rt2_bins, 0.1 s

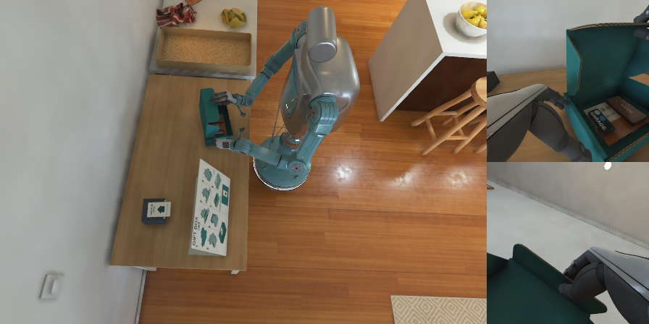R 531 -22 236, 96 27 -10, 10 0 99, 3, tips 14 39 123, 20 56 126, 4 57 126. L 491 131 83, 4 -60 -80, -100 -8 1, 92, tips 15 7 124, 21 -100 126, 4 -101 125. Base. Camera 514 914 1544, -9 -40 -91, -100 7 6

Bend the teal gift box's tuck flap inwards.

0 124 126 135 128 142 128 221 128 124 128 128 132 128 128 132 128 128 128 128 128 128 128 14 128 128 128 128 128 128 128 128 128 128 128 128
